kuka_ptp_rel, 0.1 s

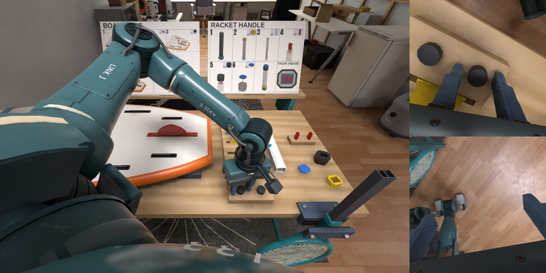R joints -21 124 28 90 122 -92 15, 424 -416 327, 0 0 -100, 0 -100 0, 110. L joints 100 38 -122 118 -95 64 134, 374 145 42, 0 0 -100, -81 58 0, 38. Torso joints 373. Base. Head 39 43. Camera 94 52 506, 57 46 -68, 63 -78 0

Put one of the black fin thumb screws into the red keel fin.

L: PTP_REL {A1 -0.05, A2 -0.03, A3 -0.02, A4 -0.02, A5 -0.03, A6 0.00, A7 0.03}
L: GRIP(12.4)
